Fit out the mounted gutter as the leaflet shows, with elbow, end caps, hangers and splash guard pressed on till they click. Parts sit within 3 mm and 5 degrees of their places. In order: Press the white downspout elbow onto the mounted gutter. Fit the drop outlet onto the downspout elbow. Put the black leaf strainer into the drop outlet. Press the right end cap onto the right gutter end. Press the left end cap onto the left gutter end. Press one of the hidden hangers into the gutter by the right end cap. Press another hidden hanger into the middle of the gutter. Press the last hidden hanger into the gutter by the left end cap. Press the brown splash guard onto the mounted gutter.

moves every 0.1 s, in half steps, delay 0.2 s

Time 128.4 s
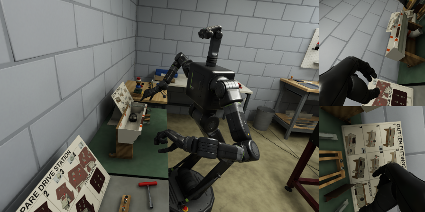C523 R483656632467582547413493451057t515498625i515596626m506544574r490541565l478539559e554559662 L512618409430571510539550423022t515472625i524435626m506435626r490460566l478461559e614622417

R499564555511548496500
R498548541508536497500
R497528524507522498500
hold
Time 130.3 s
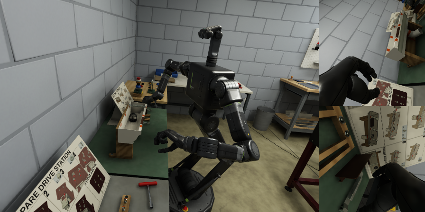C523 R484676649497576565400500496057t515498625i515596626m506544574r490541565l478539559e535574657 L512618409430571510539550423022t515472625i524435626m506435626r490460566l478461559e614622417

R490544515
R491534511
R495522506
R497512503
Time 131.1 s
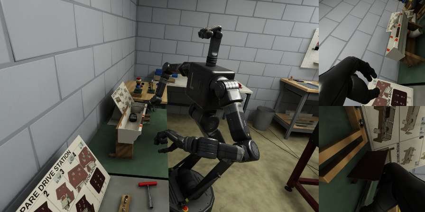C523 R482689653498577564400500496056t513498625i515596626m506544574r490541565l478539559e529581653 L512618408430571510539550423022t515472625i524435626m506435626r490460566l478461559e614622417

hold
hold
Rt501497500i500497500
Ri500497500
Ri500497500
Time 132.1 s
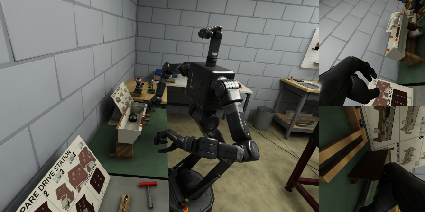C523 R482689654498577564400500496054t514497625i515588626m506544574r490541565l478539559e529581653 L512618409430571510539550423022t515472625i524435626m506435626r490460566l478461559e614622417

hold
Ri500496500
Ri500496500
Ri500496500
Rt500504501
Rt500512502i501492500m500500498r500500498l501501498
Rt501519502i502485499m500500497r500500497
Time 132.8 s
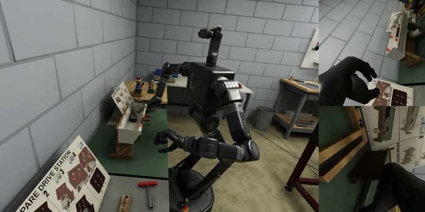C523 R482689654498577564400500496053t515495624i515584626m506544574r490541565l478539559e529581653 L512618409430571510539550423022t515472625i524435626m506435626r490460566l478461559e614622417

R497498500t501518501i502484498m500500497l501500497
R497492500t502517501i502483498m500500497r500500497l501500498
R497480500t501517501m500500497r500500497l500500498
R500464500i501483498m500500497l500500498
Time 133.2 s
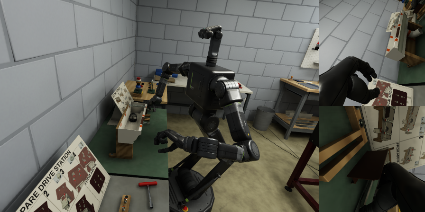C523 R482689654498577564400500496050t515498625i515583626m506544571r490541563l479539557e529581653 L512618409430571510539550423022t515472625i524435626m506435626r490460566l478461559e614622417

R500458500m500500497r500500497l500500498
R498464499
R498476499m500500497r500501497l500501498
hold
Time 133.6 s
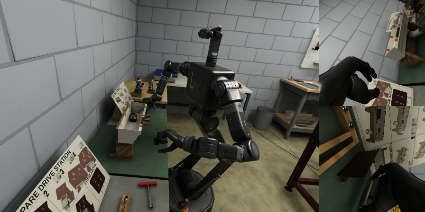C523 R482682654498577564400500496051t515498625i515583625m506544567r490540560l479540554e532577656 L512618409430571510539550423022t515472625i524435626m506435626r490460566l478461559e614622417

Rm500500497r500501498l500501498
hold
hold
R496488489501492498500m500501499r500501499l500501499
R493472478505482497500
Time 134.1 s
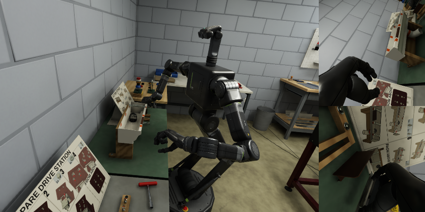C523 R482680654498577564400500496051t515498625i515583625m506544564r490541557l478541552e534575657 L512618409430571510539550423022t515472625i524435626m506435626r490460566l478461559e614622417

R489450458508470494500
R485432441509458492500
R483422432511450491500
R484418427511448491500
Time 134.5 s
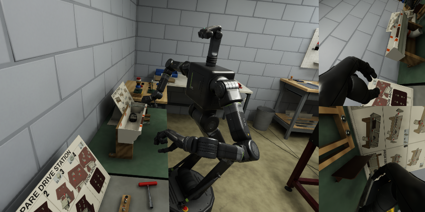C523 R481676651493575566401502488051t515498625i515583625m506545563r490542556l478542551e537572658 L511618409430571510539550423022t515472625i524435626m506435626r490460566l478461559e614622417

R484418425509446489500
R485418423508446488500
R488420423505448488500e542480507
R489420419505448488500
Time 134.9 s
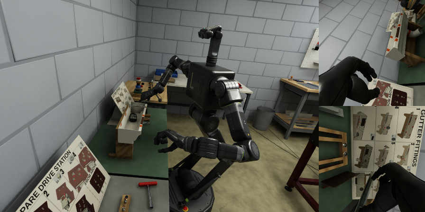C523 R477658634472571564414511450051t515498625i515583625m506545563r490542556l478542551e545565661 L512618409430571510539550423022t515472625i524435626m506435626r490460566l478461559e614622417

R490422417503448487500
R490426417503448487500
R490426414501448487500
R492430413499448486500
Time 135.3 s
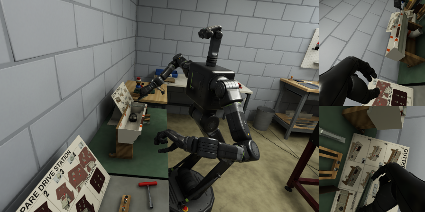C523 R474641617456572553439520423051t515498625i515583625m506545563r490542556l478542551e552561662 L512618409430571510539550423022t515472625i524435626m506435626r490460566l478461559e614622418

R494434412499448486500
R494436410496446486500
R494440407496446486500
R495444405493444486500
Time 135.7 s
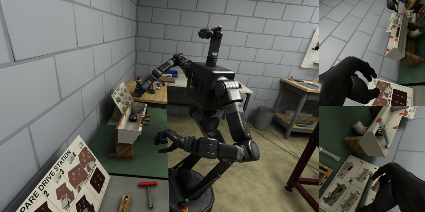C523 R473627599446576535473524407051t515498625i515583625m506545563r490542556l478542551e549560662 L512618408430571510539550423022t515472625i524435626m506435626r490460566l478461559e614622418

R497450404493444486500
R498454405491444486500
R497464407489444488500
R497470407488444489500e415528454
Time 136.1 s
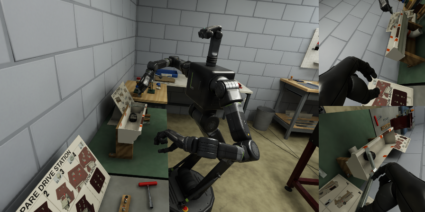C523 R472616581444582513509522403051t515498625i515583625m506545563r490542556l478542551e537566658 L512618408430571510539550423022t515472625i524435626m506435626r490460566l478461559e614622418

R497480409489446491500e419524453
R497488412488446492500
R499498416487444494500
R498504418486444495500
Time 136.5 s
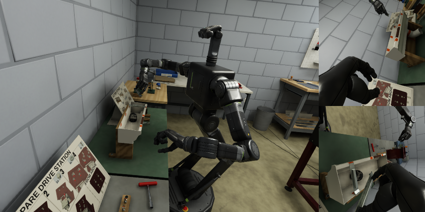C523 R472609558452586483552512415051t515498625i515583625m506545563r490542556l478542551e520572649 L511618408430571510539550423022t515472625i524435626m506435626r490460566l478461559e614622418

R496516422486446495500
R497524425484446497500
R497534428484446500500
R497542428485444502500e452536415
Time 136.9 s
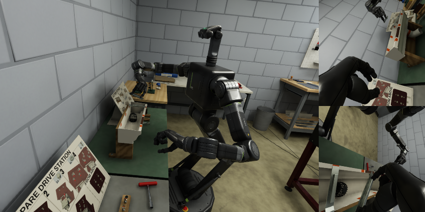C523 R473610540468585458581502442051t515498625i515583625m506545563r490542556l478542551e505579635 L511618408430571510539550423022t515472625i524435626m506435626r490460566l478461559e614622418

R497552434485446505500e459536413
R495554439486448507500e466534414
R497548455488458505500e476528428
R500532470492472503500t499517501r499501499
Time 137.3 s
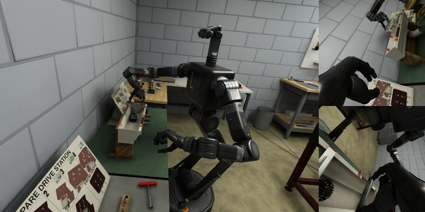C523 R473618524488579440597498477051t515498625i515583625m506545563r490542556l478542551e495587618 L511618408430571510539550423022t515472625i524435626m506435626r490460566l478461559e614622418

R501514487495488503500
R501504498499496502500
hold
hold
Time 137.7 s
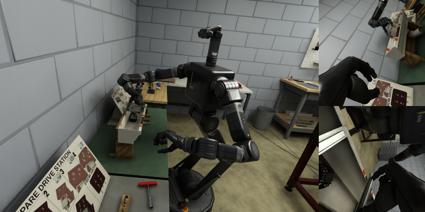C523 R473626516500575434600499500051t514497625i515583625m506545563r490543556l478542551e492592607 L511618408430571510539550423022t515472625i524435626m506435626r490460566l478461559e614622418

hold
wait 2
R502498504
Rt501518501
R502498504
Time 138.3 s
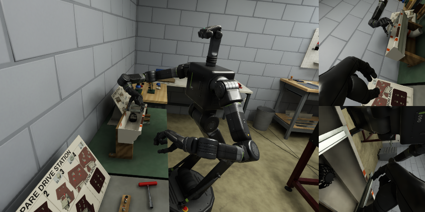C523 R473626516500575434600500500051t514497625i515583625m506545563r490543556l478542551e492592607 L511618408430571510539550423022t515472625i524435626m506435626r490460566l478461559e614622418

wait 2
R500498503
R500502503
R500508503
R500514503503500500500t502518501
R502522501503502500500
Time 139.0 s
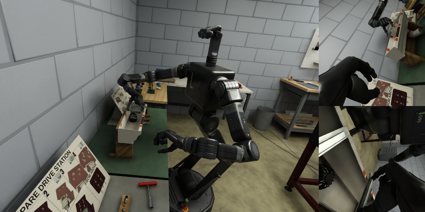C523 R473626517500575434600500500051t514497625i515583625m506545563r490543556l478542551e492592607 L511618408430571510539550423022t515472625i524435626m506435626r490460566l478461559e614622418

R502522501503502500500
R500520503
R500514503
R502514501500502500500
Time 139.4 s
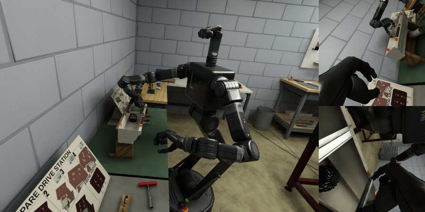C523 R473630517500576435600499499051t515497624i515583625m506545563r490543556l478542551e492593607 L511618408430571510539550423022t515472625i524435626m506435626r490460566l478461559e614622418

R502512501501504498500
R500514503500504497500
R500520503500504497500
R500524500501504498500
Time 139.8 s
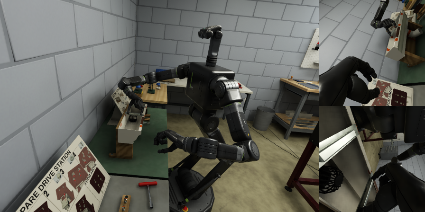C523 R473633517499576436600499498051t514497624i515583625m506545563r490543556l478542551e493594607 L511618408430571510539550423022t515472625i524435626m506435626r490460566l478461559e614622418

R500528500503504497500t507518502i502484499
R498532499503504497500t505518502
R498532499503504497500
R500532497503504497500
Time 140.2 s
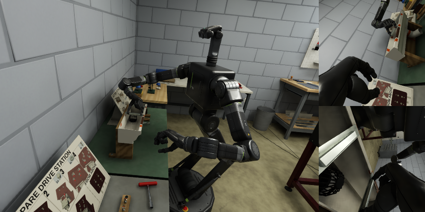C523 R473633517498576435600498495051t510497624i513583625m506545563r490543556l478542551e494595607 L512618409430571510539550423022t515472625i524435626m506435626r490460566l478461559e614622418

R498532496
R498532496505502497500
R498528496505500497500
R498520496506498500500
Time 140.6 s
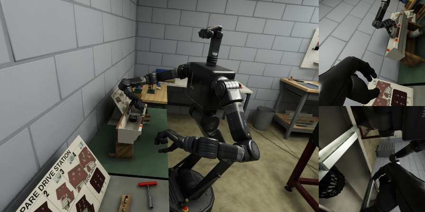C523 R473634517499575434600495493051t507498624i513583625m506545563r490543556l478542551e494596608 L512618409430571510539550423022t515472625i524435626m506435626r490460566l478461559e614622418

R500512494505494504500
R501500496503492505500e494488495
R500492497503492505500
R500490500502494504500t503518502
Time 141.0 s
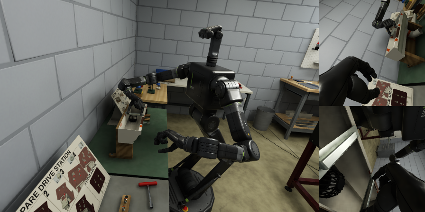C523 R473633517500576435600496495051t508498624i513583625m506545563r490543556l478542551e494596607 L512618408430571510539550423022t515472625i524435626m506435626r490460566l478461559e614622418

R500490500
Rt498518501i502483498
hold
R502494501t496517501
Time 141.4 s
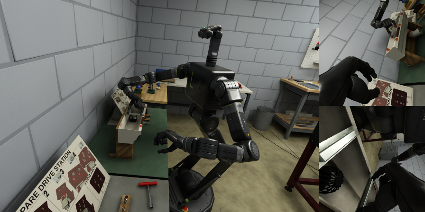C523 R473632517500577436600499498051t514498625i515583626m506545563r490543556l478542551e493594606 L511618408430571510539550423022t515472625i524435626m506435626r490460566l478461559e614622418

hold
Rt497513501i501487499
Rt499504501i500496500
Rt500499500i500501500
Rt500499500i500501500
Rt500499500i500502500
Rt500498500i500502500
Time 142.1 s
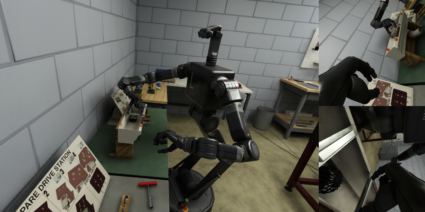C523 R473632517500576435600499498053t515496625i516585626m506545563r490543556l478542551e493594606 L511618408430571510539550423022t515472625i524435626m506435626r490460566l478461559e614622418

Rt500498500i500503500
Ri500505500m500499503r500499502l500499501
R500498503i499508500m500500506r501496503l501497503
R497488503t500502500i499507500m500500506r500498506l500499504
R493474505t500503500m500500506r500499504l501499503
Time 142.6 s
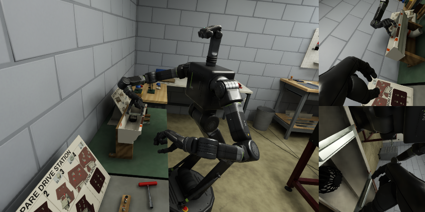C523 R473632517500576435600499499058t514494625i516589626m506544565r490542556l478541551e493594606 L511618408430571510539550423022t515472625i524435626m506435626r490460566l478461559e614622418

R486452509500502500500t501504500m500499505r500500503l500501504
R482436514500506497500t501500500i500499500m500499505r500500505l501499505
R484434515498518490500t500505501i500493501m500500502r500500504l501499503
R490442515496532483500t500501500i500499500m500500501r500500504l501499502e508482536
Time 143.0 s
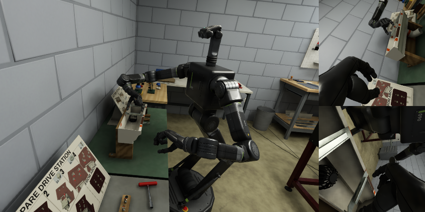C523 R471625518499576435600499498057t515497625i515595626m506544572r490540562l478540556e492592606 L511618408430571510539550423022t515472625i524435626m506435626r490460566l478461559e614622418

R494448519496544478500t500508501i500494501m500500499r500501500l500500499
R499452523497548476500t500512501i500490501m500500497r500500497l500500498
R502458528498550475500t500498499i500504499m500500501r500500501l500500501
R502462534498552475500
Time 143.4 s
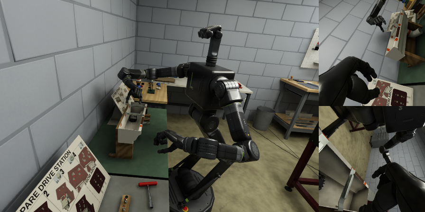C523 R468613521493576435595486473050t515502625i515590626m506543573r490540565l479539558e493588613 L511618408430571510539550423022t515472625i524435626m506435626r490460566l478461559e614622418

R503468542501552474500r500500502
R505474549504550474500e544476571
R506480556506552476500e552468575
R508484560507552477500t500499500e557466571
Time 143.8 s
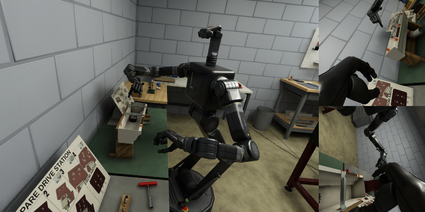C523 R468606528484579440575471441055t515499624i515595625m506543574r490540566l479539560e500586627 L511618408430571510539550423022t515472625i524435626m506435626r490460566l478461559e614622418

R510490567510552477500e562464568
R510498570511550478500e565462562
R512506574513550479500e569460558
R513510578516550479500e573460553
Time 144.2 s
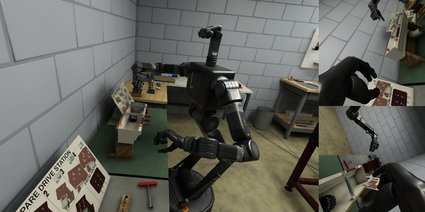C523 R470604542477585453543465417057t515498624i515595625m506543575r490540566l479539560e512579642 L511618408430571510539550423022t515472625i524435626m506435626r490460566l478461559e614622418

R514520581517552480500e574456549
R515528583519552482500
R516536581520552486500
R516544578522552487500
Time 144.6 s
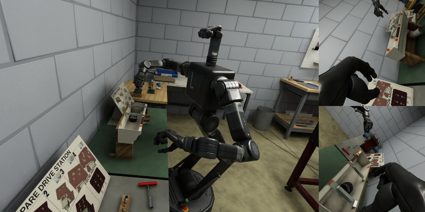C523 R472607559476593472504472404057t515498624i515595625m506543575r490540566l479539560e527570654 L511618408430571510539550423022t515472625i524435626m506435626r490460566l478461559e614622418

R516552575522552490500
R516558573522552490500
R515566564524552491500
R515574559524554494500
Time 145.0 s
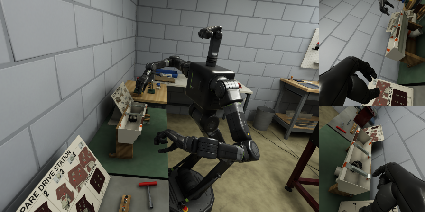C523 R476617576477597495467488406057t515498624i515595625m506543575r490540566l479539560e541564660 L512618408430571510539550423022t515472625i524435626m506435626r490460566l478461559e614622417

R516580549523554499500
R514586539523552501500
R512592526523552504500
R510596516522554509500
